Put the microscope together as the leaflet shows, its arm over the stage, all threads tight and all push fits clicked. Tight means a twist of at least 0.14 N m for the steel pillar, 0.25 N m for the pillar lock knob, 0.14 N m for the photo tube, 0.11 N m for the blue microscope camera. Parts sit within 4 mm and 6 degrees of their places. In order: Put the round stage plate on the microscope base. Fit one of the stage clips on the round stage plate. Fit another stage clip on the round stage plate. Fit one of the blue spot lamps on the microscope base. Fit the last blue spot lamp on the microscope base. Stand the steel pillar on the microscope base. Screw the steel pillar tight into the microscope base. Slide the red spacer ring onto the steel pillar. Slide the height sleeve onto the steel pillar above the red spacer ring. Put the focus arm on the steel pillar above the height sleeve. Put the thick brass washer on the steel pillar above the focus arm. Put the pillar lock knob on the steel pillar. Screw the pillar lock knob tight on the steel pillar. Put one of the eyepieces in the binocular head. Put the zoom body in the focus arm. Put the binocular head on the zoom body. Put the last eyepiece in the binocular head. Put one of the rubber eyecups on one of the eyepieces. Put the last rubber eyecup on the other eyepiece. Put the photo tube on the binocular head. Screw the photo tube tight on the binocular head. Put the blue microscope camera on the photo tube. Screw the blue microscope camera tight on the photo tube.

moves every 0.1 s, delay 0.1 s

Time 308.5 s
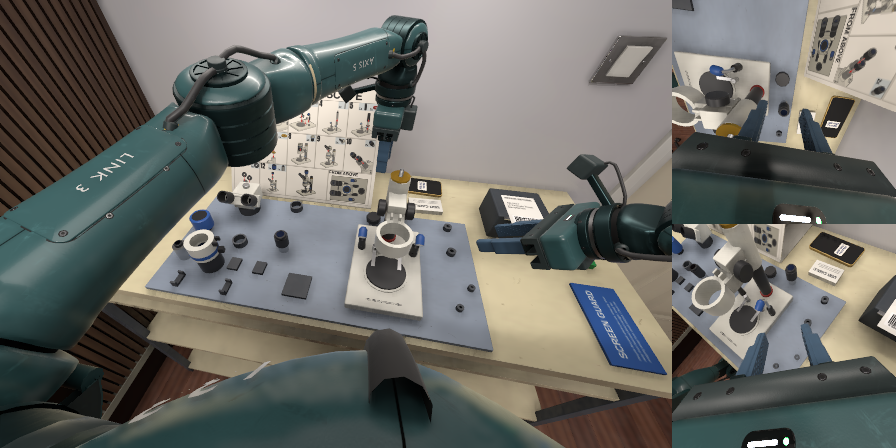C546 R567584324458571556581500559047e635540233 L526579371499600500533501595046e474528318 E510546

L499511501500515500500
L500512501500515500500
L500512500500514500500
L499512499500513500500
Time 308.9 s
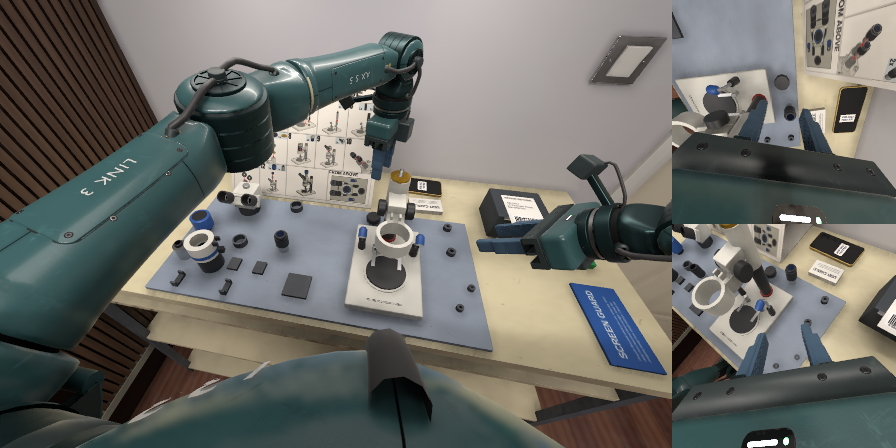C546 R567584324458571556581500559047e635540233 L526584371499600500553500585046e472531318 E510546

L499514499500512500500
L500519499500510500500
L500523499500508500500
L500527500500505500500
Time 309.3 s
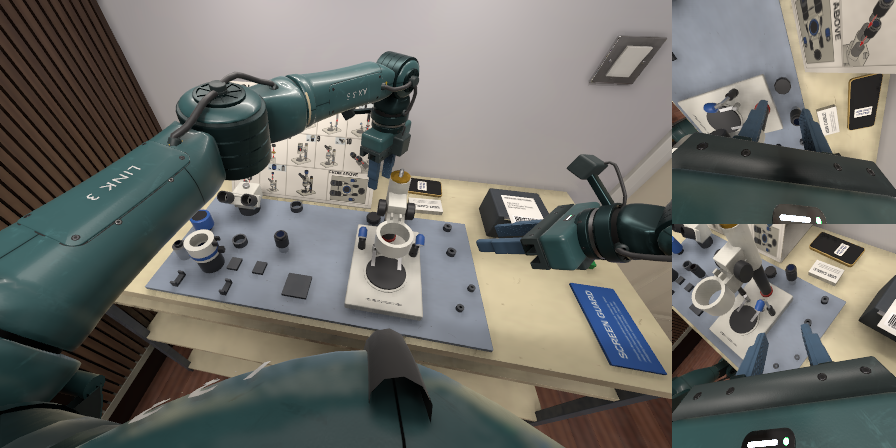C546 R567584324458571556581500559047e635540233 L526591371499600500566501575046e471534319 E510546

L499530501
L499532501500501500500
L499532500
L499528500
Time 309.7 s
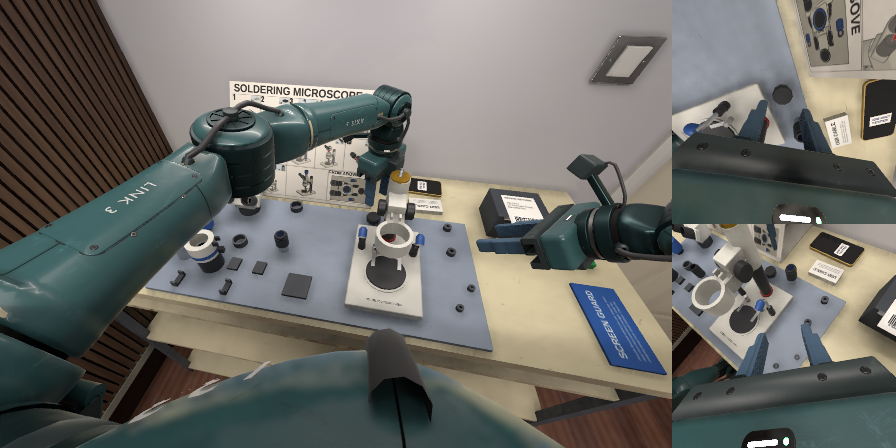C546 R567584324458571556581500559047e635540233 L525604371499600500569501572046e471541319 E510546

L500523500
L501517500
L501513500
L500507500
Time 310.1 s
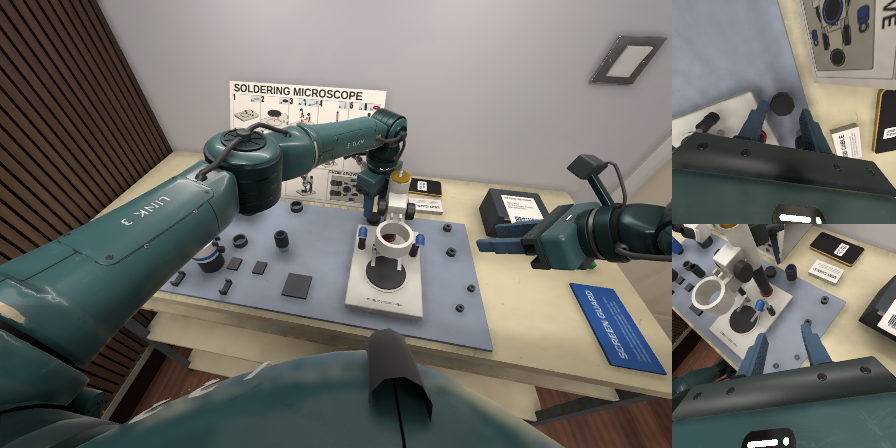C546 R567584324458571556581500559047e635540233 L525613371499600500569501572046e473546318 E510546

hold
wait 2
L501499500
hold
L501501499
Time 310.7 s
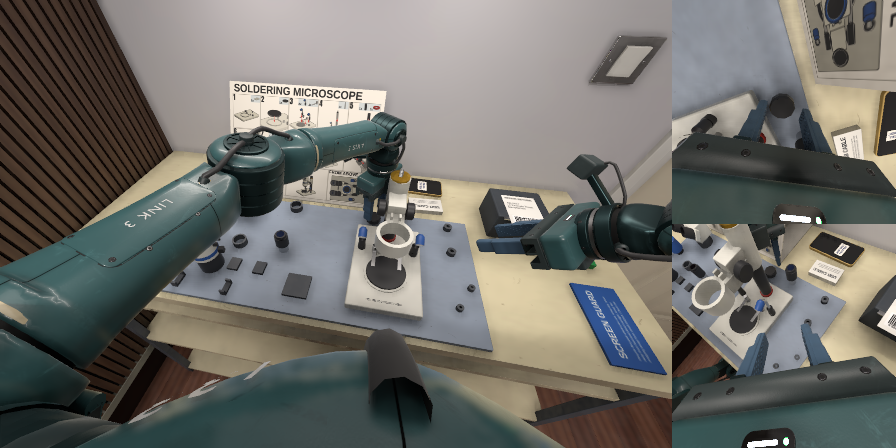C546 R567584324458571556581500559047e635540233 L525614371499600500569501572046e473547318 E510546

L501502499
L500503500
L500503500
L500504500
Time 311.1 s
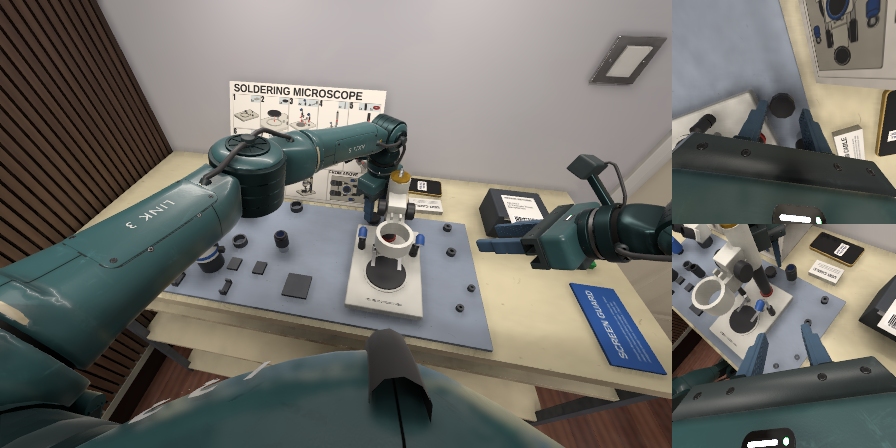C546 R567584324458571556581500559047e635540233 L526615371499600500569501572046e474548318 E510546

L500503500
L500503500
L500503500
L500503500
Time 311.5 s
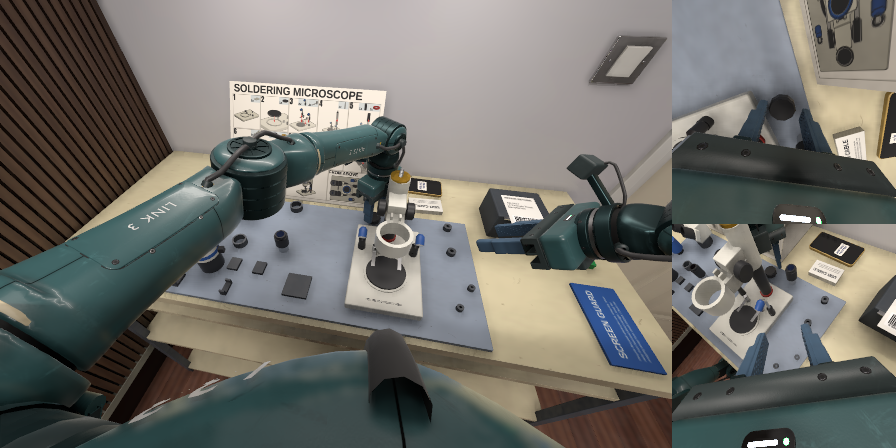C546 R567584324458571556581500559047e635540233 L526617371499600500569501573046e474548318 E510546

L501502500
L501502500
L500503500
L500503500
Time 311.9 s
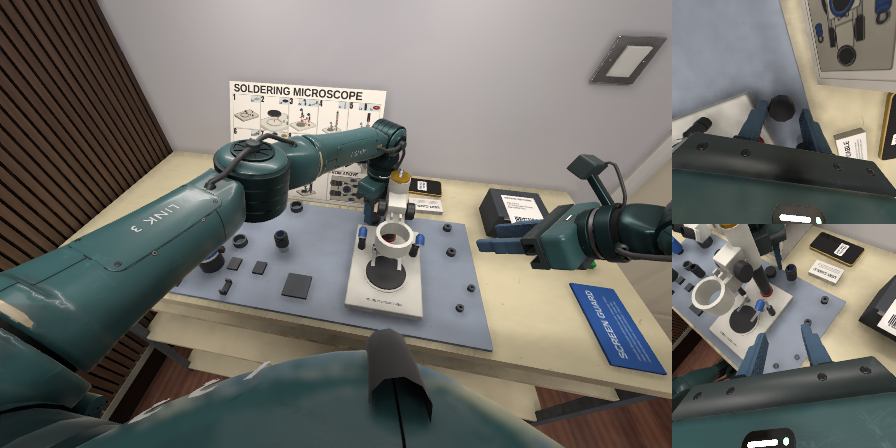C546 R567584324458571556581500559047e635540233 L526618371499600500569501573046e475549317 E510546

L500502499
L500502499
L499502500
L500503501
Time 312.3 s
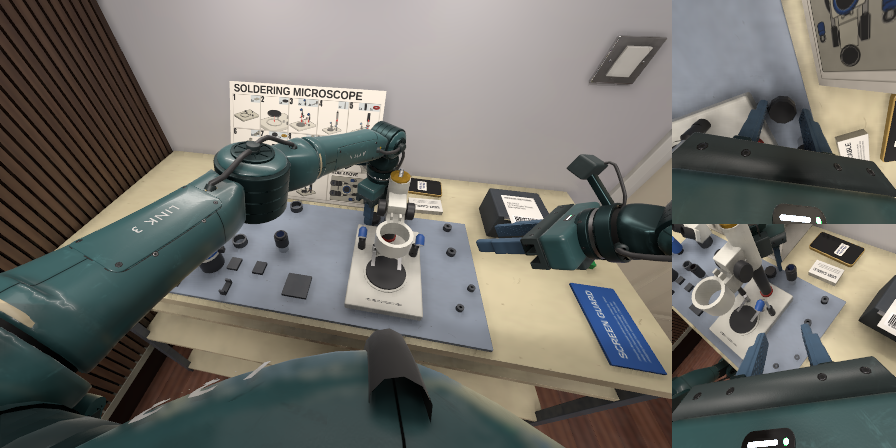C546 R567584324458571556581500559047e635540233 L526619370499600500569501573046e475550317 E510546

L500503501
hold
hold
hold
L500500500500500500460
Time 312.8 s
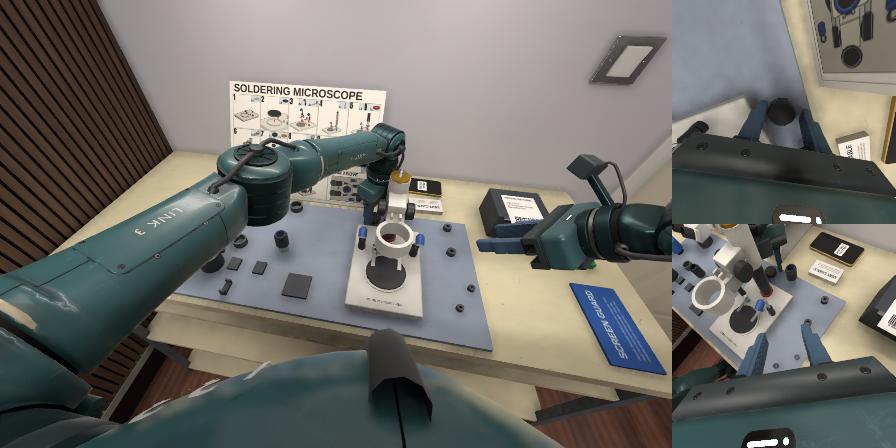C546 R567584324458571556581500559047e635540233 L526620371499600500569501572046e476550317 E510546

L500500500500500500460
L500500500500500500460
hold
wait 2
R499499500500501500535 L499495500
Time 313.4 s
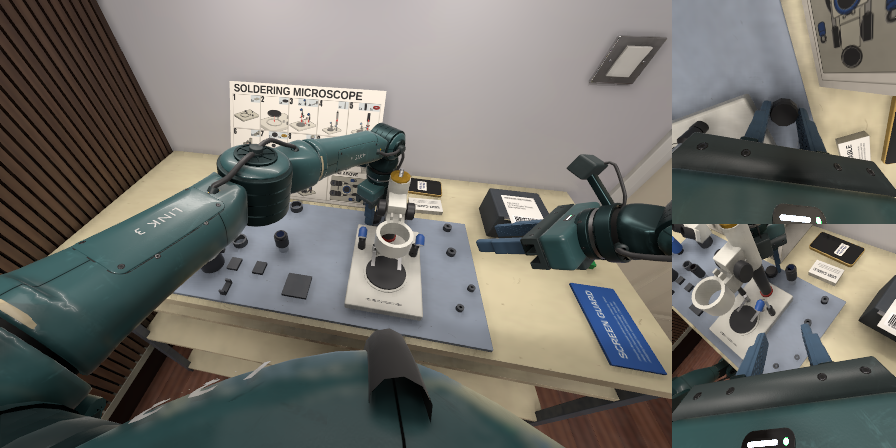C546 R567584324458571556581500559047e635540233 L526620371499600500569501572036e475550317 E510546

R497498500500502500500 L499490500
R494496501500502500500 L499484501
R491496501500503500500 L500479501
R489496501500504500500 L500473501
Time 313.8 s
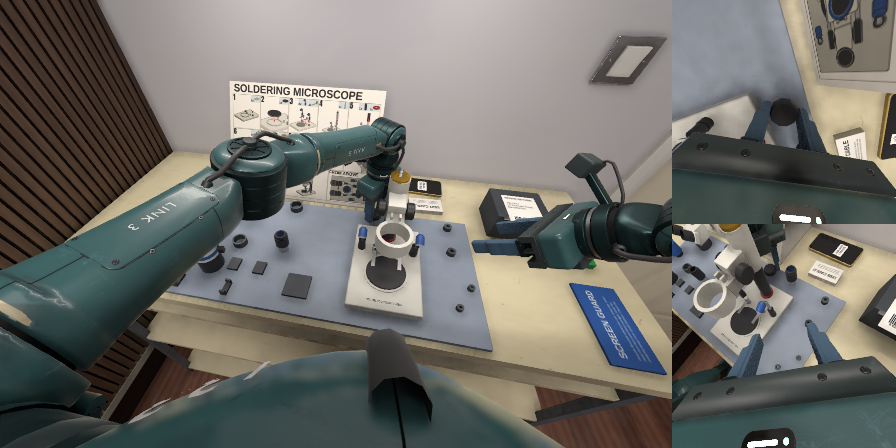C546 R565583324460571557582500558066e635540234 L525616371499600500569501572036e474548318 E510546

R487495501501505500500 L500469500
R486494501501506500500 L501466500
R486494502500506500500 L502464499499499500500
R486494502500506500500 L502464500499497500500
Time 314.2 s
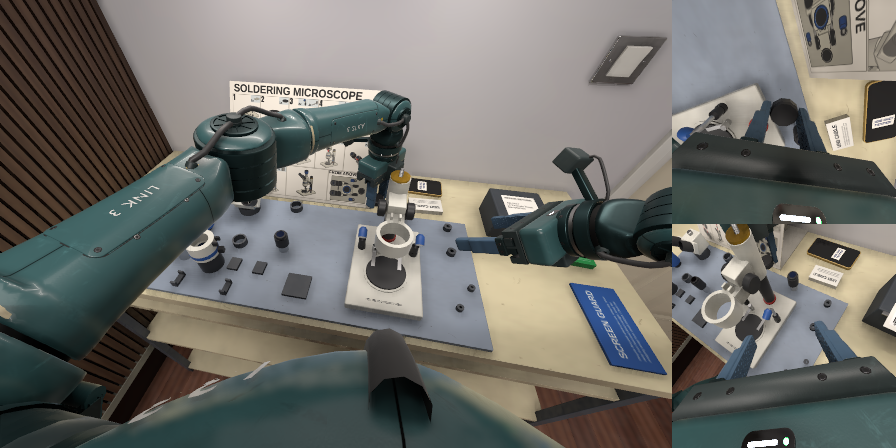C546 R560581325464571561586500551082e635540240 L526603371499600500569500572036e472541319 E510546

R485495501500506500500 L502466500500495500500
R484495501500506501500 L501468500500492500500
R483495502500506501500e494496523 L500470500500490500500
R483496501500506500500 L499472498500488500500
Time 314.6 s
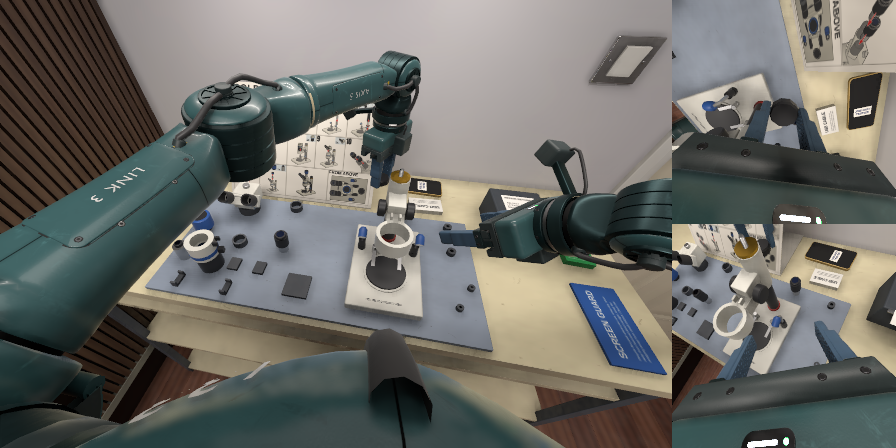C546 R553579325469571564590500543082e633540248 L526588371499600500563501578036e473533319 E510546

R484496502500506499500 L499473498500486500500
R485497502500506500500 L500473498500486500500
R485497502500506500500 L501473497500486500500
R484499502500507500500 L501475497500486500500
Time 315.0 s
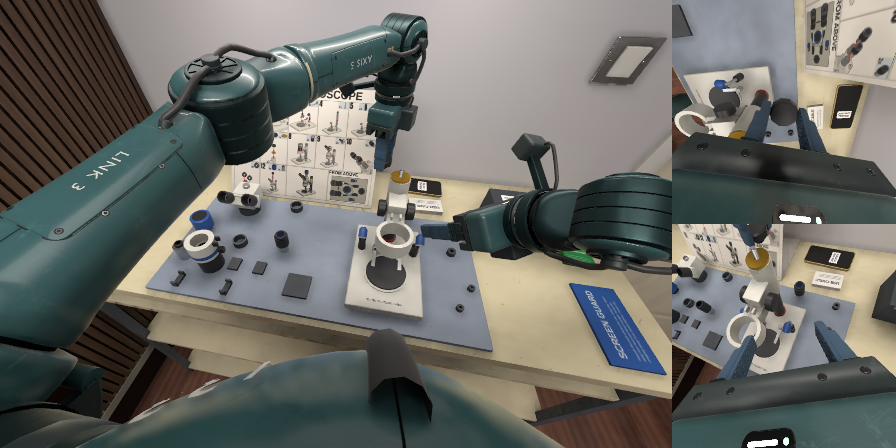C546 R546577326475571566594500535082e629539259 L526576370500600499547501588036e473527318 E510546

R484500503500507500500 L500478497500486500500
R484501503500506500500 L501483495500486500500
R485501502500506500500 L502487492500485500500
R485501501500507500500 L503493489500485500500
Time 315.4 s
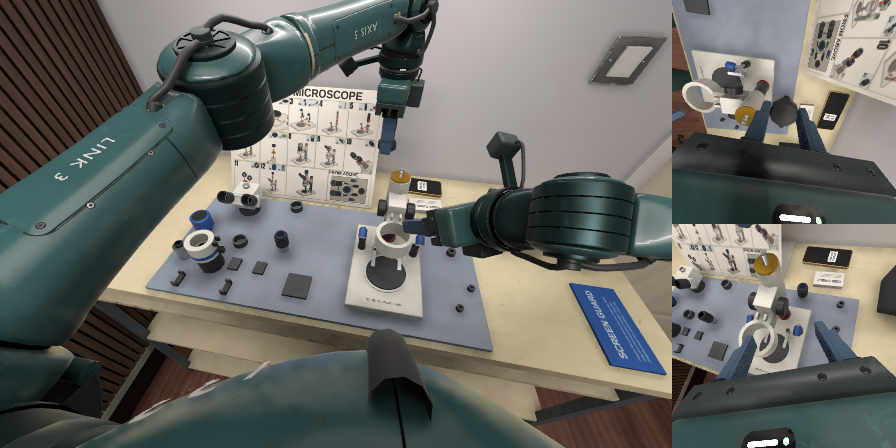C546 R540577327482571568597500525082e622539270 L527566369500600500527501596036e474522317 E510546

R484502502500507500500 L504497488500486500500
R484503501500506500500 L505499488500486500500
R485503500500506500500 L505498488499486500500
R487504501500505500500 L505498488499486500500
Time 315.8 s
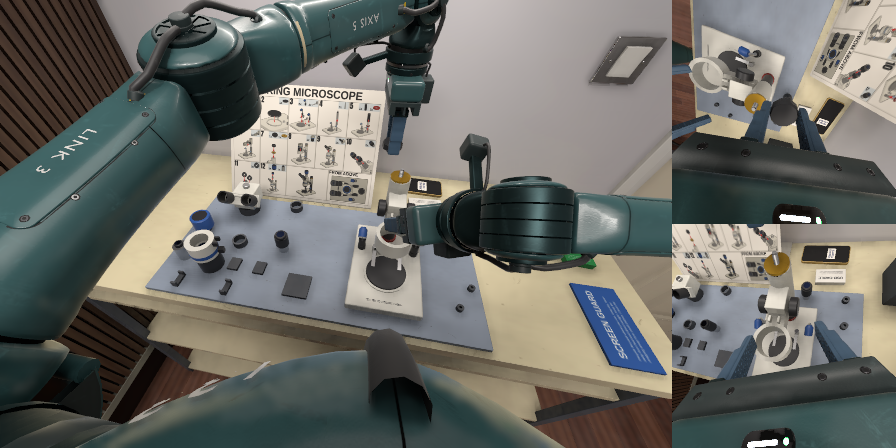C546 R533578328489571570599500515082e614540281 L528564364500600500505500600036e470520317 E510546

R489507502500504500500 L505499488500486500500
R492510502500503500500e488502510 L505501487500486500500
R494513502500502500500 L505501487500486500500e495495500
R497514502 L504500488500486500500
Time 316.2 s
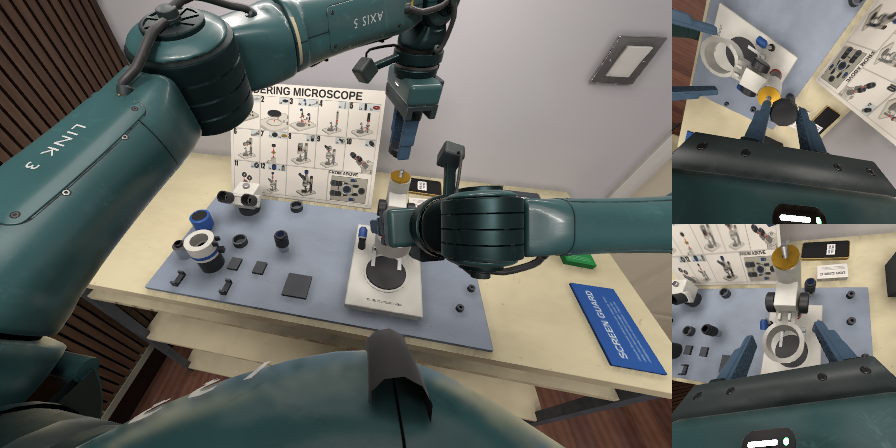C546 R528581329494571570600500509082e607541287 L530564358500600499484501599036e468520318 E510546

R499515501 L504500489500487500500
R500514500 L503503492500490500500
R500511501 L502505495500492500500
R500508501 L501506496500493500500
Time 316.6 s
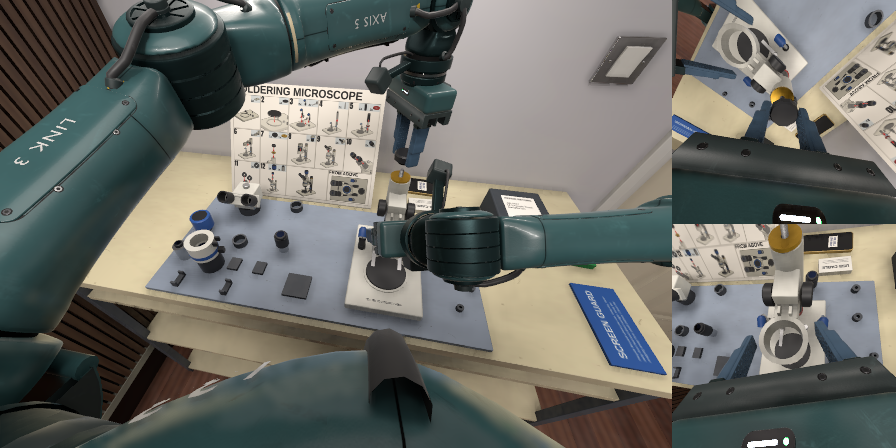C546 R527587329494571571600500508082e605544288 L532564354500600500465500594036e467518318 E510546

R500506500 L500505497500495500500
L500503499
R500501500
hold
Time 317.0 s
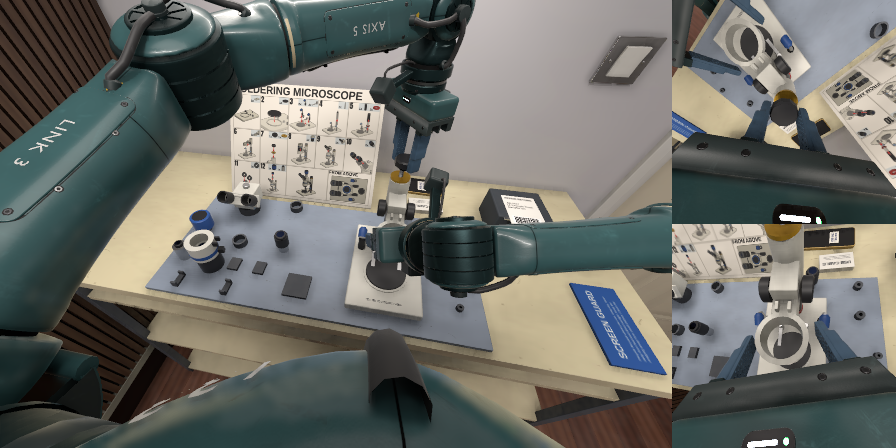C546 R527590329494571570600500508082e605545288 L532566353500600500458500591036e466518318 E510546

hold
R499500500
R498500500500500500484
hold
hold
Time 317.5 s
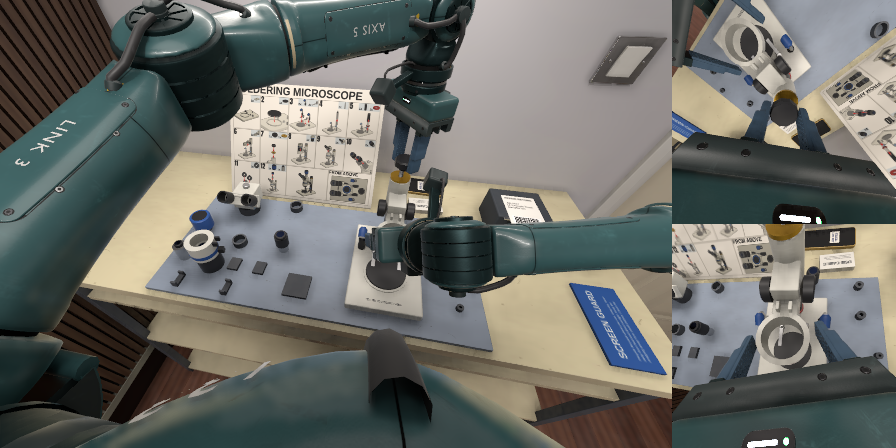C546 R527590329494571570600500508081e605545288 L532566353500600500459500591036e466518318 E510546

hold
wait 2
L500500501
L499500502
L499500502
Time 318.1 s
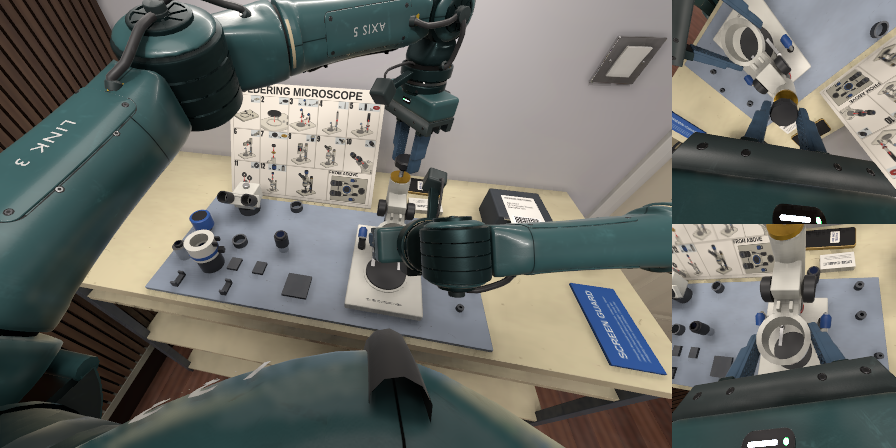C546 R527590329494571570600500508066e605545288 L532566353500600500459500591036e466518318 E510546

hold
hold
L500501500
hold
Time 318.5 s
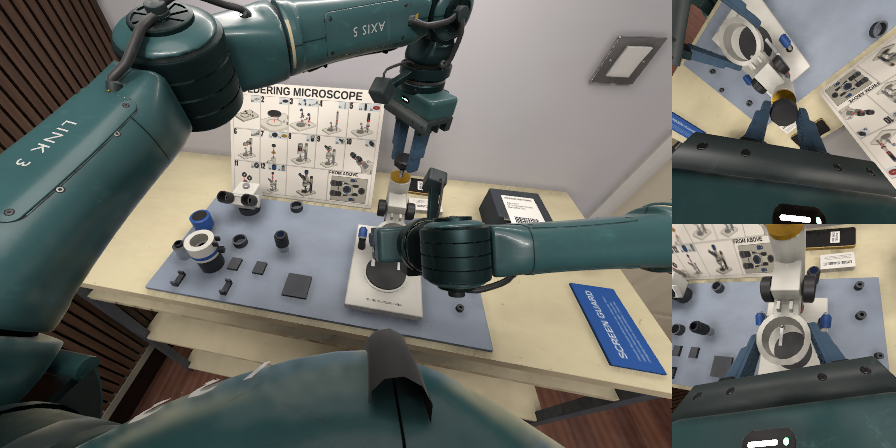C546 R527590329494571570600500508066e605545288 L532566353500600500459500591036e466519318 E510546

L500502500
hold
L500502500
hold
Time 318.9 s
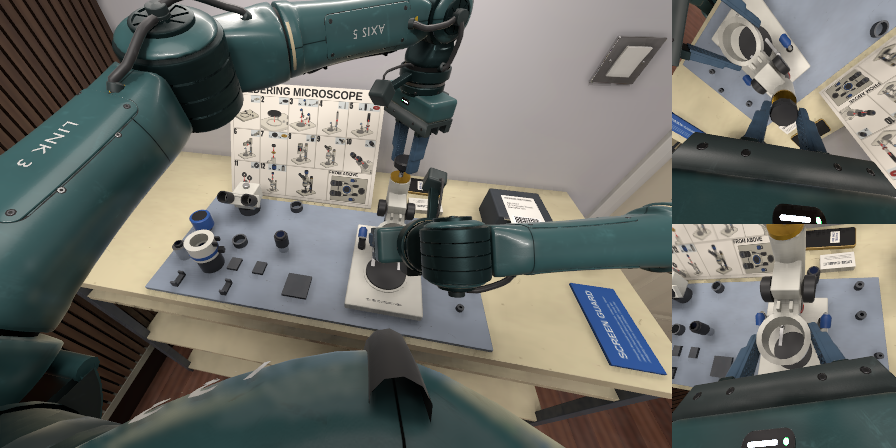C546 R527590329494571570600500508066e605545288 L532567353500600500459500591036e466519318 E510546

L500502501
L500503501
L500500500
hold
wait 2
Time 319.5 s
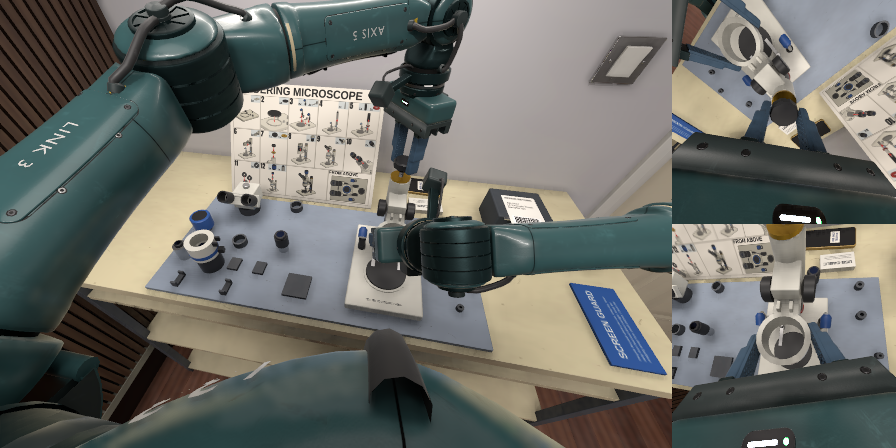C546 R527590329494571570600500508066e605545288 L532567353500600499459500591036e466519318 E510546

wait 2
L500501500
L500502500
L500503500
L500503500
L500503500
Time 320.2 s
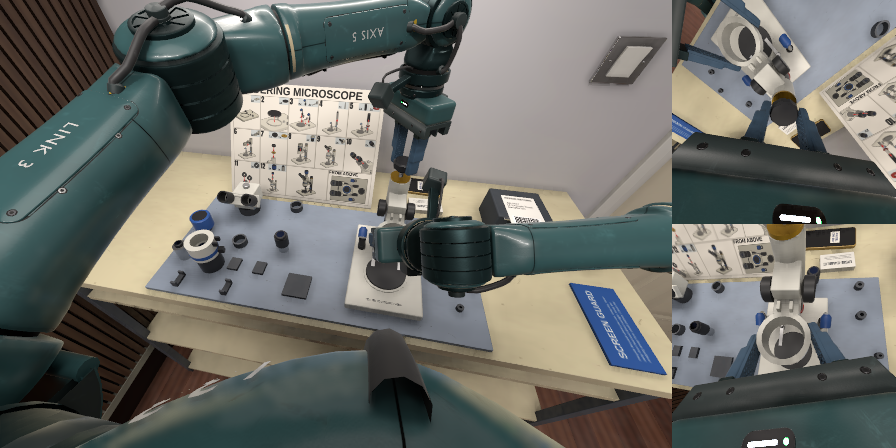C546 R527590329494571570600500508066e605545288 L532568353500600500459500591036e466519319 E510546

L500503500
L500502500
L500502500
L500502500
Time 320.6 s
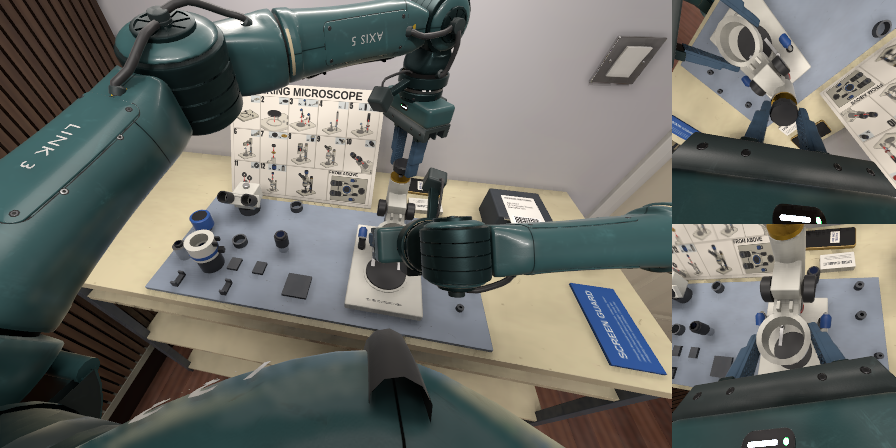C546 R527590329494571570600500508066e605545288 L532569353500600500459500591036e466520319 E510546

L500503500
L500503500
hold
hold
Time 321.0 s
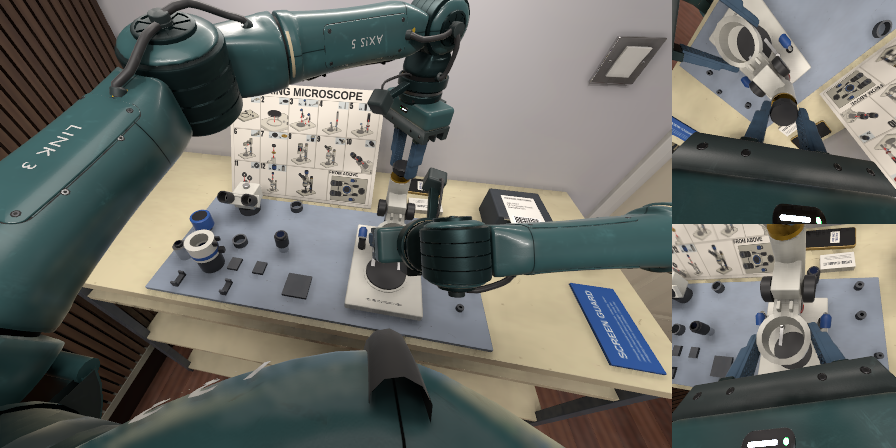C546 R527590329494571570600500508066e605545288 L532570353500600500459500591036e465520319 E510546

hold
hold
hold
hold
L500503500500500500504
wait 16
L500503501500503500500
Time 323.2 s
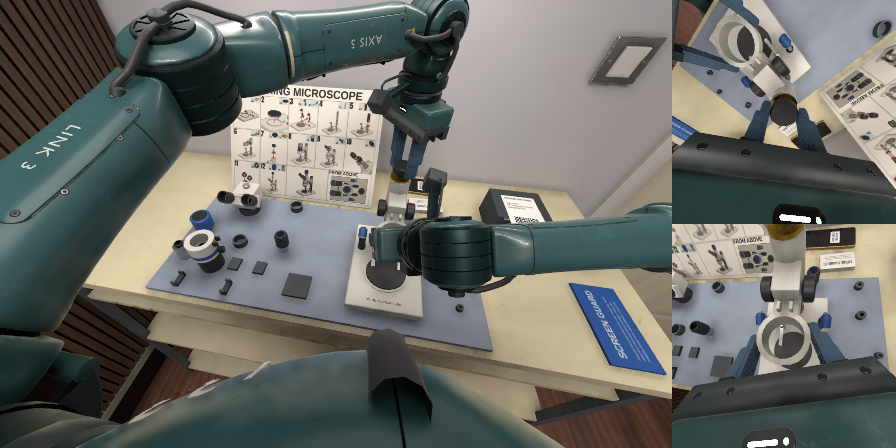C546 R527590329494571570600500508066e605545288 L532570353500600500459500591036e465520319 E510546

L500503501500509500500
L500503501500514500500
L500503500500515500500
L500503500500516500500
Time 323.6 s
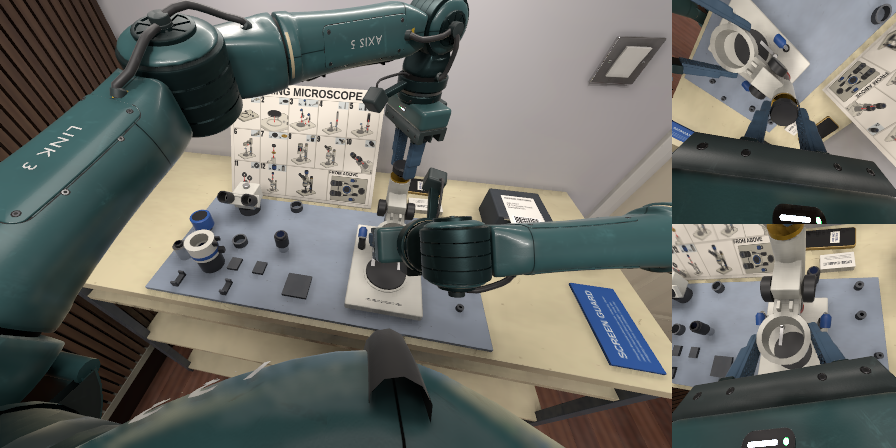C546 R527590329494571571600500508066e605545288 L532570353500600500472500596036e465520319 E510546

L500503501500516500500
L500503501500516500500
L500503501500516500500
L500503500500516500500
